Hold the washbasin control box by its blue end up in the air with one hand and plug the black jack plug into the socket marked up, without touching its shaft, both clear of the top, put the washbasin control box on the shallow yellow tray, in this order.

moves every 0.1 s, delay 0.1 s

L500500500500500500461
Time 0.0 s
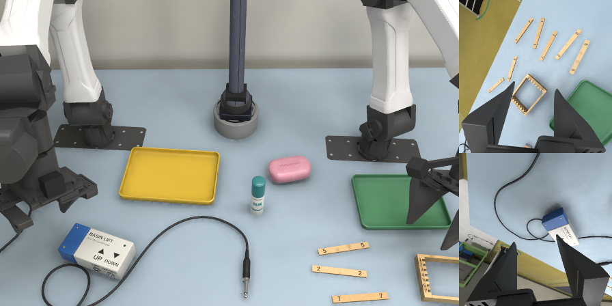C551 R423660347502591459570528565075 L578664340479587456465535587075

R502501502503495499500 L495500502502505496500
R506503506508487498500 L488501505504512491500
R510509509513476495500 L475501507506524483500
R515517512519466493500 L460499509507537475500
R517523511520462490500 L448498509507549468500
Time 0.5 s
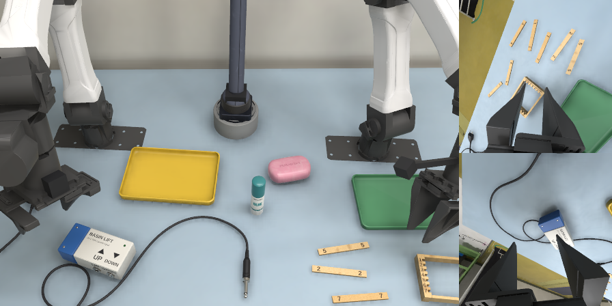C551 R425663349509594467562521575075 L571664341480590462482535592036

R516528511520462489500 L440499509506558463500
R513528513518469490500 L435502509504563459500
R509526514514479492500 L434504507502565458500
R505518512510488495500 L434505505500566458500
R502511508 L435506503497566458500
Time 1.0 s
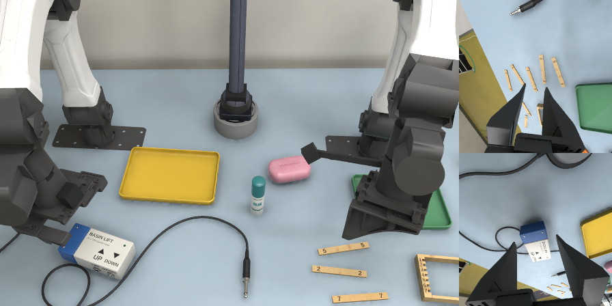C551 R428672353523597491537499593075 L543663342493596473561526575036

L435508501495566459500
L434509500493566460500
L438515498493560462500
L445521495493552465500
L457529492494538471500
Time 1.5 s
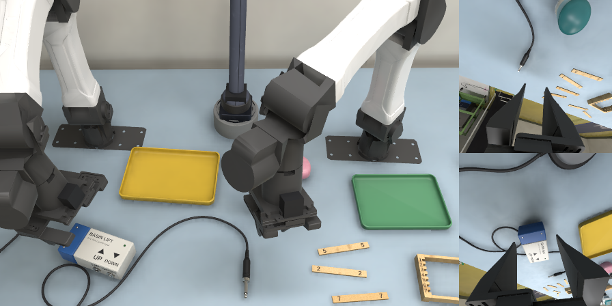C551 R429673353524597492535499594075 L514667343507593465599497512036

L471535488495524478500
L484533488496512485500
L493525488497503491500
L496515488496499496500
L495506489496498499500
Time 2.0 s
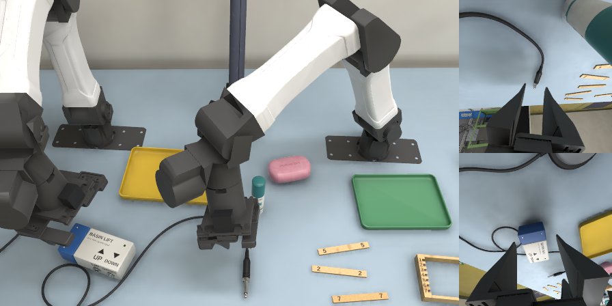C551 R429673353524597492535499594075 L507678343518591462597478493036

hold
hold
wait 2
R500507504502499498500 L496504492
R502509495496501498500 L501510490498500498500
R503512485490503497500 L506519488499501497500
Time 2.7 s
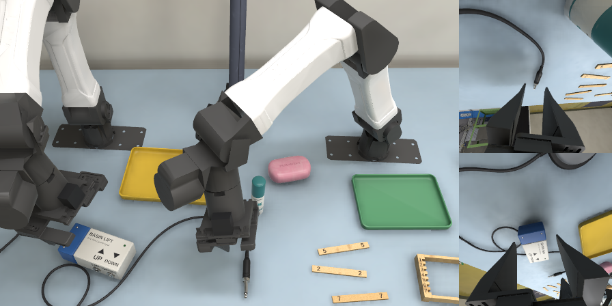C551 R429673353524597492535499594075 L507678342518590461597478494036

R506522481488503497500 L510528485500502495500
R509529480487503496500 L514536483
R509532485491502497500 L517540484501501494500
R509533492495501497500 L515538487501501494500
R507527497499501498500 L511530491500501495500
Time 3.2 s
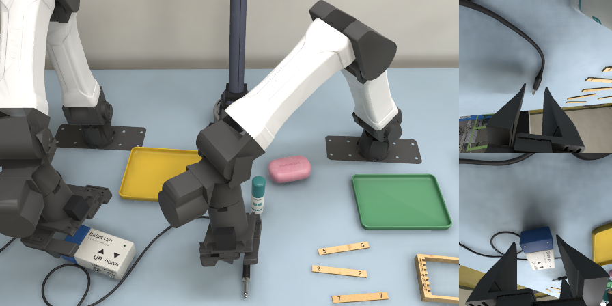C551 R430682350526595484537506593075 L510686338521590463597475494036

R507522501502501498500 L507521494500501496500
R500497500500500500500 L500500500500500500500
hold
hold
R499490500
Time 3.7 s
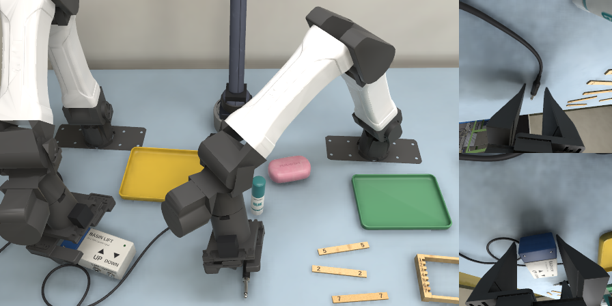C551 R430685351526596485537504593075 L510687338521590463597475493036

hold
L501501500500499500486
L502508499501500499500
L503514498
L504517497501500498500
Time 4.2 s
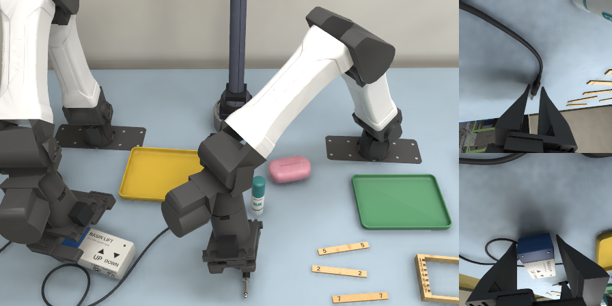C551 R430685351526596486537504593075 L510687338521590463597475493022

L504518497
L506518498
L506517499502500497500
R500491496497500500460 L507517499502500497478
R500491496497500500460
R500491496497500500460 L507517499
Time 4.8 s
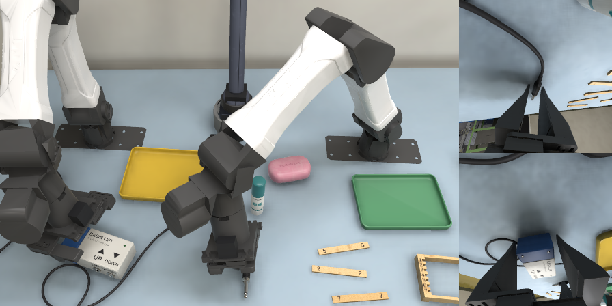C551 R430685351526596486537504593065 L510688338520590462597476493012

R500492496498500500460
R500492496497500500490
R500492496497500500490
R500492495497500500490
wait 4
R501482494496500499500 L507495500501500498500
R501473494495500499500 L507474500501500499500
R502465495495499499500 L509458502501501498500
R503458495495498499500 L510444503502503498500
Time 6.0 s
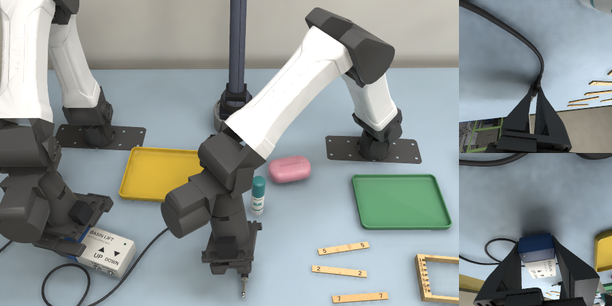C551 R430683352526596486537503593060 L511686338522591463596474493011

R508453495494494499500 L505433502502509499500
R513451498493489499500 L501428502503518500500
R521450500492482499500 L498433503505531499500
R530449500489476499500 L493442503506544497500
R539449499485470499500 L489451500504555496500
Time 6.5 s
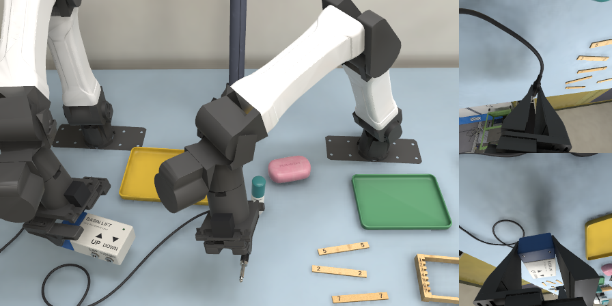C551 R434670351527595483527509596060 L509667337515591461594474476011

R546451498482465498500 L485458496502564495500
R552454499480461498500 L484464497501569494500
R556456497478458498500 L484467496499571494500
R560457493475457497500 L483467495496571495500
R562459490473457496500 L483467495493571495500
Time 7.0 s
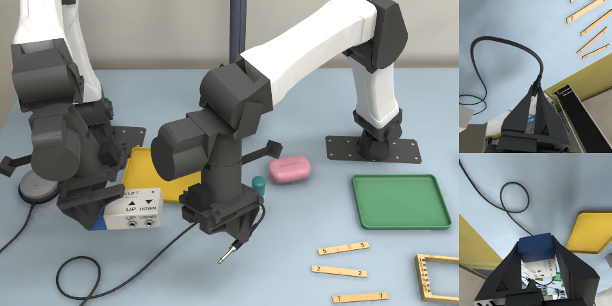C551 R450658351534592480488526596060 L507658336497592461557470423011

R559466492475459496500 L484469497490570494500
R554473494477462495500 L483470497487570493500
R547478495480467495500 L482471496484569493500
R538482496484474495500 L481471496481569493500
R529486498487481496500 L482470494479568493500
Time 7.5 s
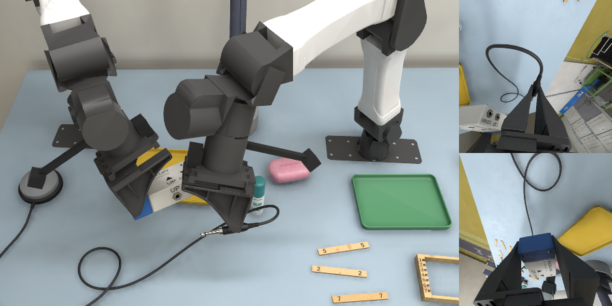C551 R466653352543588479453542578060 L505651336477590462491459409011

R520489499491487496500 L483470493476566494500
R514491499 L483470494474565494500
L483472496472563495500
L483475499473557496500
L484480502475550497500
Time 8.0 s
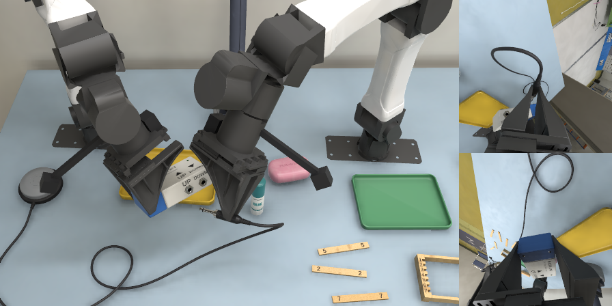C551 R469652352545587479447545571060 L502644336459584464436445446011

L484486506480540499500
L484492510486530500500
L487496511492519502500
L490497510497509503500
hold
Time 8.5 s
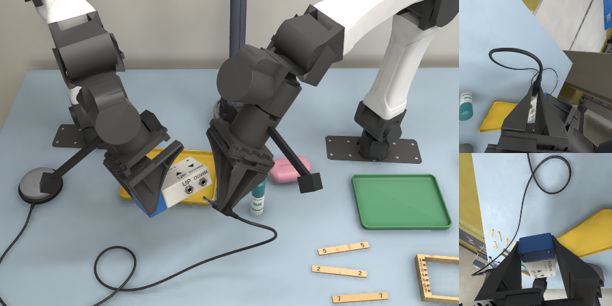C551 R469652352545587479447545571060 L499644338451581468422442476011

L494495506
hold
hold
L496494504
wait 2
L490504507502502503500
L485512510505503504500
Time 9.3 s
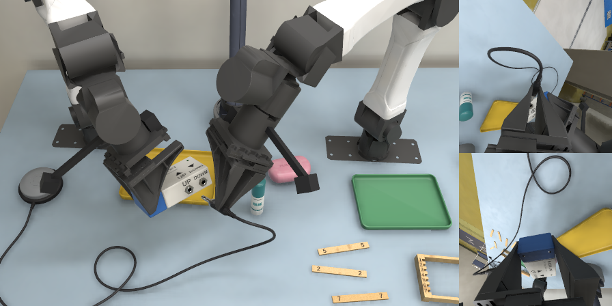C551 R469652352545587479447545571060 L499644339450581468422442476011

L482515512507503503500
L482517513
L485516511506502502500
hold
hold
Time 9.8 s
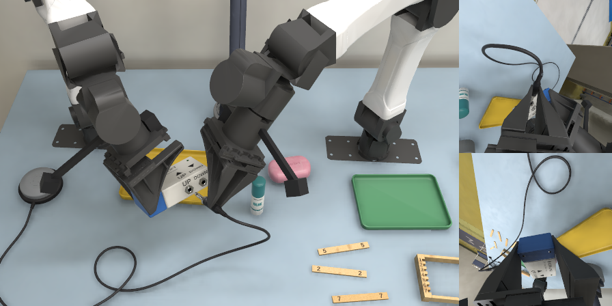C551 R469652352545587479446545571060 L495647342448581473422442476011

hold
hold
L495507503502500501500
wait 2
L494508505
L493510506503500501500
L492511508
L492513509
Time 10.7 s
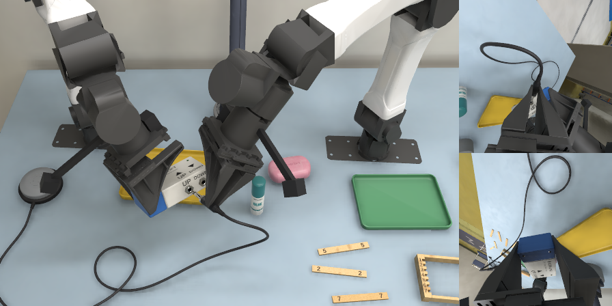C551 R469652352545587479446545571060 L495647342447581473423442475011

L491513508503500501500
L490512507
L491511505500499500500
L493509505498497499500
L493505508497497500500
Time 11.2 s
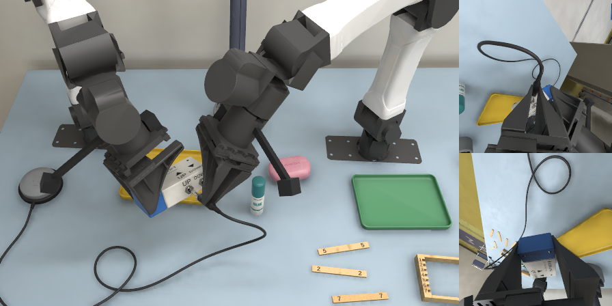C551 R469652352545587479446545571060 L493648344447581475423442474011

L493500510496497502500
L494498508
hold
hold
hold
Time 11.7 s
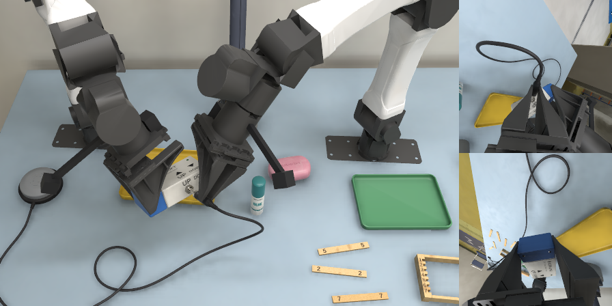C551 R469652352545587480446545571060 L492649346449581471423442474011

L495496504499500504500
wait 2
R513482489491498492500 L493507511505503503500
R518473481486498489500 L490517518510506502500
R523464473482498486500 L486521527512508502500
R530452463476498482500 L481525538514512501500
R539427448467498475500 L474533558521517501500
R549400433456498468500 L467542580528524501500
R556372424446498461500 L463548600535529501500
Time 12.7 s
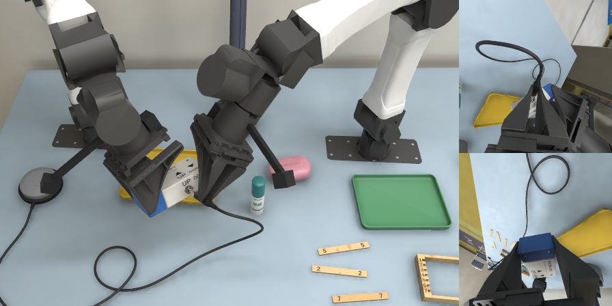C551 R469652351545586478446546571060 L492650347449581472423442474011

R560350418439498456500 L461552614541533501500
R562342416436497454500 L460553620543534502500
R562341417436497453500 L461552620543534502500
R560352422441497456500 L465547609540531502500
R557370429447496460500 L468543596535528502500
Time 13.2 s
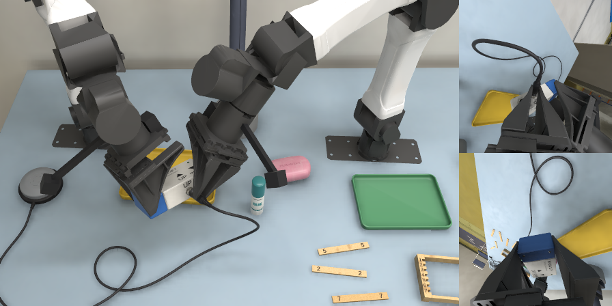C551 R469651349545586475447548570060 L490652350448582475422443475011

R545411449463497471500 L476532566523519501500
R531453471480497482500 L484521534512509501500
R519476489490497489500 L492513515504503500500
R510492503498497495500 L498506501499499500500
R507494504499497496500 L500505500499498499500
R507494504 L500505500
hold
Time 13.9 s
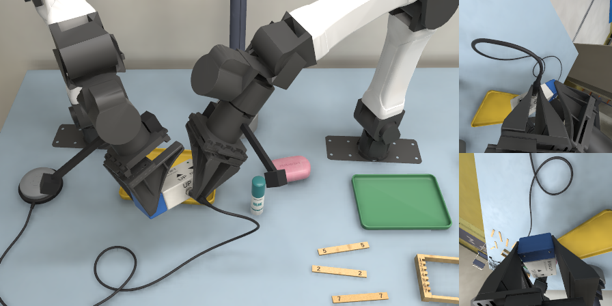C551 R469652351545586478446546571060 L490651348448581471423442473011

L499506502
R506494504499497496500 L499505501500499500500
R501501512502497499500 L503501495497497500500
R496507520507497502500 L506497487494494499500
R492511526509497504500 L509494483492492499500
R489514529511497505500 L510492481491491499500
R489514530 L510492481
R489514529511497505500
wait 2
R499503513503497500500 L504499492496496499500
R506493501498497496500 L499504502499500499522
R508491499497497495500 L498506504500501499500
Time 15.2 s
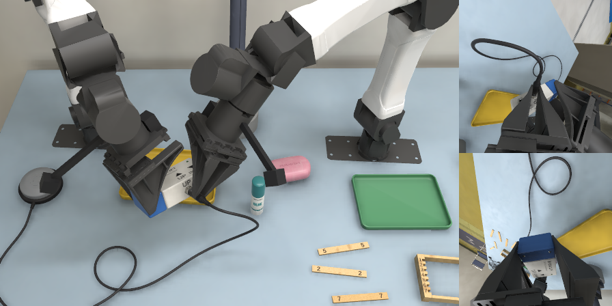C551 R469652352545587479446545571060 L490651348448581471423442473011

R508491499497497495500 L499504504
L505494502
L513482501500500500500
R508491499496498495500 L525474501500498500500
R506492501498499496500 L539467503500495500500
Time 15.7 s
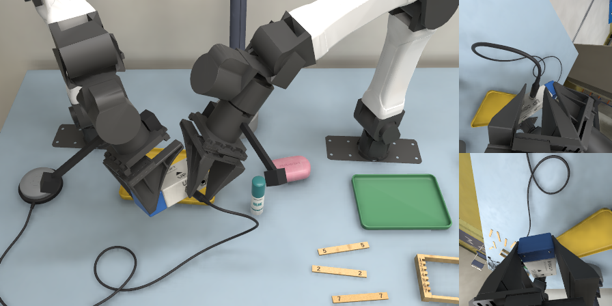C551 R469652352545587479446545571060 L491651348450581471423443473033

R501496510502503498500 L559467500500488499500
R494500521507509500500 L577475498500480497500
R489503536513515501500 L592489497502473496500
R484507550518521502500 L604504497503468494500
R481511562522525503500 L609515498505467492500
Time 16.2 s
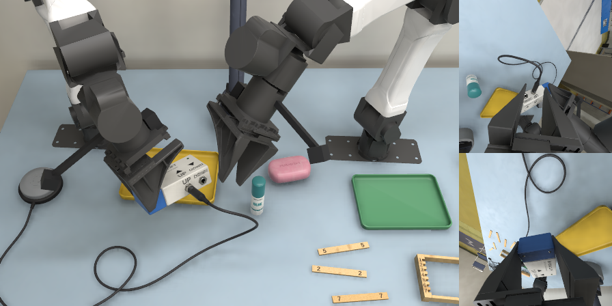C551 R468652356544588481450541576060 L509640347451579462429439464033

R479515569524529504500 L606516499505467493500
R480519570524530505500 L594512499504471495500
R481523569523531506500 L580508500504475496500
R483527564521530506500 L558507502503483497500
R486530558518528506500 L537507503
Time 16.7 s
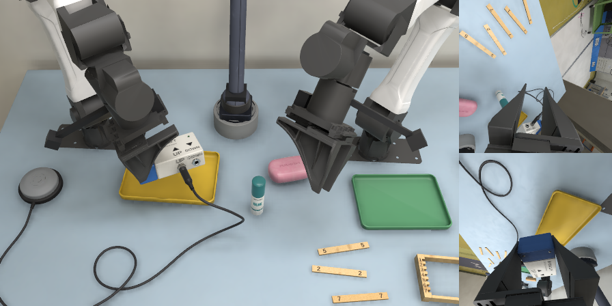C551 R463658378536593493470518594060 L541642344469581451444443440033

R492532546513524503500 L520508505503496498500
R498533533508519501500
R503531519
R507528508500509497500
R507521501498505497500
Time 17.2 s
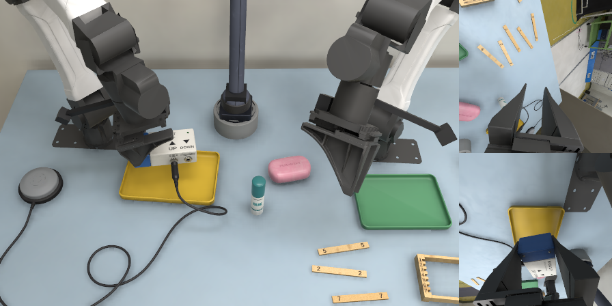C551 R459670394529596502489501599060 L547642344473582449448443436033

R506514498498502497500
hold
hold
hold
hold
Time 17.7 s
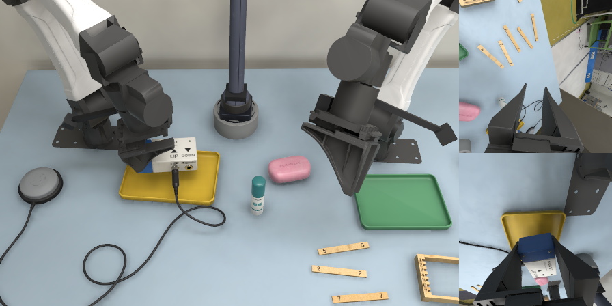C551 R460674394529596501491501600060 L547642344473582449448443436033

R507506497498501497500
R511511496497501496500
R514519496496500495500
R515524497
R512525498
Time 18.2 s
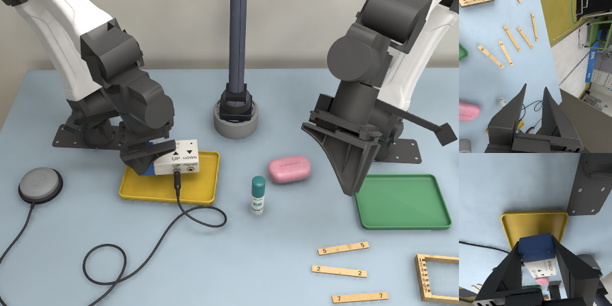C551 R461677394531595500491503600060 L547642344473582449448443436033

R509522498498500497500
R506516498499501498500
R504511499499501499515
R502508500500501500500
R498509502501501502500
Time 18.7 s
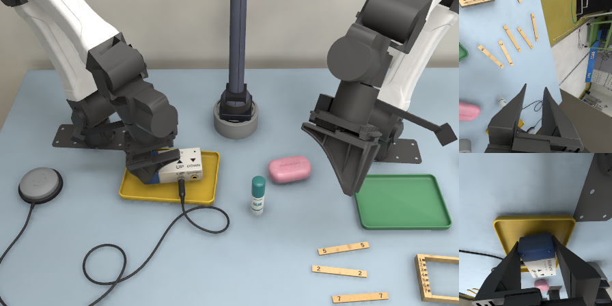C551 R463683394532595499490504599075 L547642344473582449448443436033

R495508504
hold
R496506503
hold
R497504502
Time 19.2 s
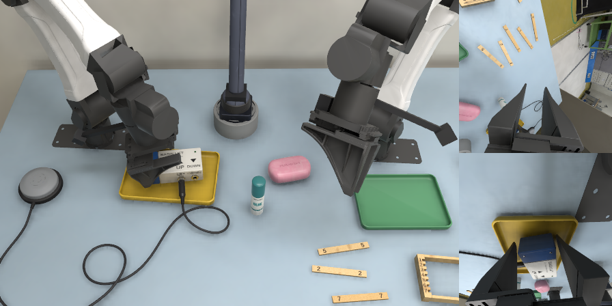C551 R463684394532595500490504599075 L547642344473582449448443436033

R495495503501500502500
R494485503
R491474505502499502500
R489462503501499502500
R486453494496499503500
R478452484490500505500
R467455471483502508500
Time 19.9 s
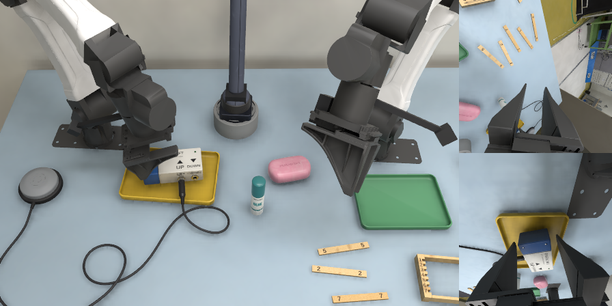C551 R461675394531595500490504599075 L547642344473582449448443436033

R458459457475504511500
R451465445469505512500
R449471438465506513500
R452475441467506512500
R461478447470506509500
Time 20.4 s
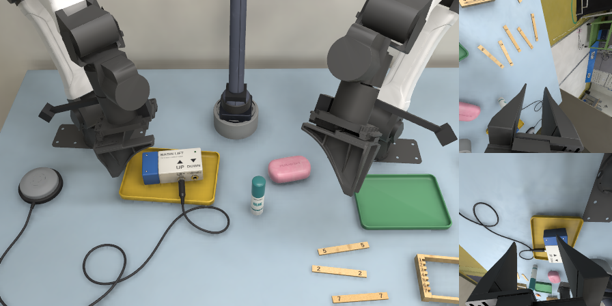C551 R447663380521594472498529596075 L547642344473582449448443436033

R472486462479504507500
R481494477487503505500
hold
hold
hold
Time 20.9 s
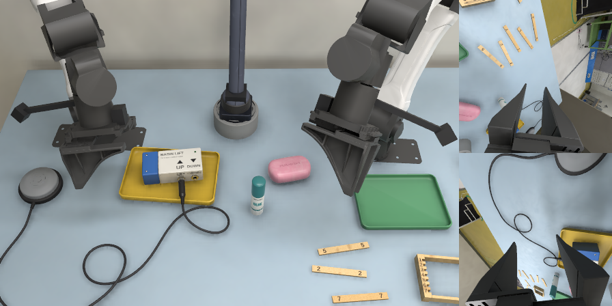C551 R439659370513587453502548588075 L547642344473582449448443436033

hold
hold
hold
hold
hold
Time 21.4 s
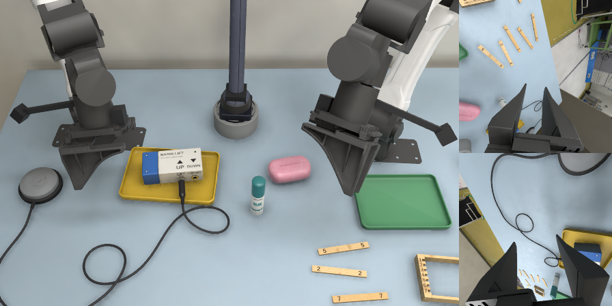C551 R439658369514587452501548588075 L547642344473582449448443436033

hold
hold
hold
hold
hold
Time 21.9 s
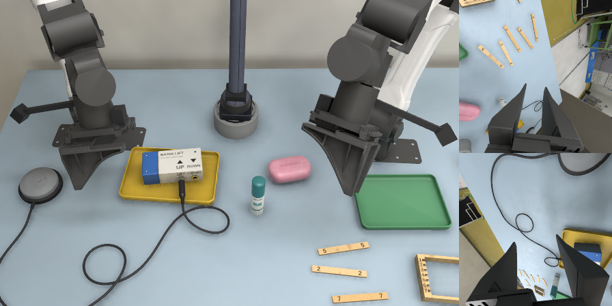C551 R439658369514587452501548588075 L547642344473582449448443436033

done
